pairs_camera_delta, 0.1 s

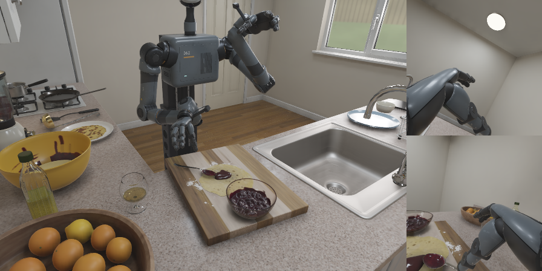R -58 42 959, 22 94 -25, -46 -12 -88, 96, tips 17 -13 122, 29 106 123, 6 107 125, -13 40 67. L 181 -381 890, -39 58 -71, -83 12 55, 96, tips 17 13 122, 29 -106 124, 6 -107 125, -18 -107 121. Camera 602, 1 -90 -45

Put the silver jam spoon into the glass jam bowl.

R: position x=+6 y=+10 z=+18 rotation rx=+4.4 ry=+4.5 rz=-2.9 thumb thumb_x=+0 thumb_y=+0 thumb_z=+0 index index_x=+0 index_y=+0 index_z=+0 middle middle_x=+0 middle_y=+0 middle_z=+0 ring ring_x=+0 ring_y=+0 ring_z=+0 | L: position x=+0 y=+0 z=+0
